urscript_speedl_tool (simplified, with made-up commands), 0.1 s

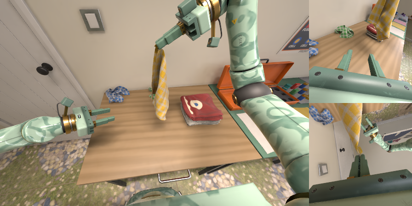R 18 109 337, -84 54 -10, 11 0 -99, 2. L -199 371 266, 74 38 55, 59 1 -81, 44. Base. Head -8 48. Camera 1349, 0 74 67, 100 0 0

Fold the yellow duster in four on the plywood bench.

right: speedl(in_tool([0.000, 0.000, 0.000, 0.00, 0.00, 0.00]), a=5)
right: rq_move(255)
left: speedl(in_tool([0.014, 0.027, 0.057, -0.11, 0.41, 0.04]), a=5)
left: rq_move(153)
set_base([0.000, 0.000, 0.00])
set_head([0.00, 0.00])
